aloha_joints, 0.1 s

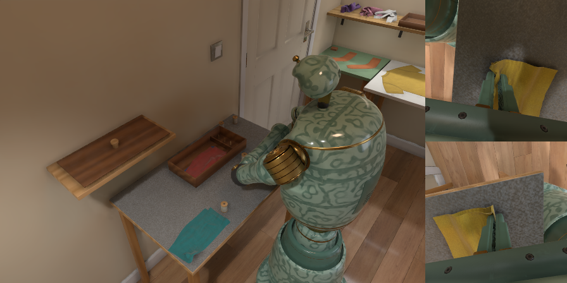R joints 9 61 -30 134 83 -108 -5, 301 -296 14, 1 1 -100, -100 -3 -1, 2. L joints 51 -7 -82 95 89 -131 51, 295 -110 18, -1 0 -100, 100 2 -1, 8. Torso joints 277. Base. Camera -255 926 1106, 53 -57 -63, -75 -67 -3
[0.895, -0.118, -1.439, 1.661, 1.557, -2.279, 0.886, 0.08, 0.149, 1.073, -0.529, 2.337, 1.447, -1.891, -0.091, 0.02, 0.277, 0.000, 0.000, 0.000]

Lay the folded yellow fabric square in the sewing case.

[0.927, -0.122, -1.431, 1.666, 1.597, -2.302, 0.895, 0.06, 0.186, 1.083, -0.528, 2.350, 1.494, -1.920, -0.053, 0.03, 0.277, 0.000, 0.000, 0.000]
